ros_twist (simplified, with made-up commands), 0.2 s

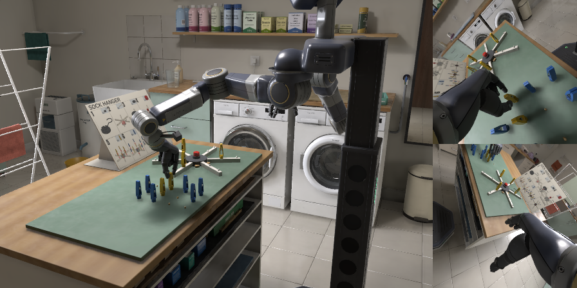R 270 -402 172, 0 0 -100, 71 71 0, 96, tips 15 -12 123, 21 106 124, 4 106 125, -13 107 122, -28 104 102. L 485 249 78, 0 0 -100, 0 100 0, 11, tips 15 -28 124, 15 -66 125, 6 -43 74, -10 -41 65, -22 -39 59. Base. Camera -248 1390 603, 42 -86 -30, -90 -43 -1

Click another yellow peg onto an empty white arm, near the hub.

right_twist: {linear: {x: 0.000, y: 0.000, z: 0.000}, angular: {x: 0.00, y: 0.00, z: 0.00}}
right_gripper: {position: 0.096}
right_thumb: {thumb_x: 0.000, thumb_y: 0.000, thumb_z: 0.000}
right_index: {index_x: 0.000, index_y: 0.000, index_z: 0.000}
right_middle: {middle_x: 0.000, middle_y: 0.000, middle_z: 0.000}
right_ring: {ring_x: 0.000, ring_y: 0.000, ring_z: 0.000}
right_little: {little_x: 0.000, little_y: 0.000, little_z: 0.000}
left_twist: {linear: {x: 0.001, y: 0.000, z: -0.041}, angular: {x: 0.00, y: 0.00, z: 0.00}}
left_gripper: {position: 0.005}
left_thumb: {thumb_x: 0.000, thumb_y: -0.005, thumb_z: 0.000}
left_index: {index_x: 0.000, index_y: 0.005, index_z: 0.000}
left_middle: {middle_x: 0.000, middle_y: 0.000, middle_z: 0.000}
left_ring: {ring_x: 0.000, ring_y: 0.000, ring_z: 0.000}
left_little: {little_x: 0.000, little_y: 0.000, little_z: 0.000}
cmd_vel: {linear: {x: 0.000, y: 0.000}, angular: {z: 0.00}}
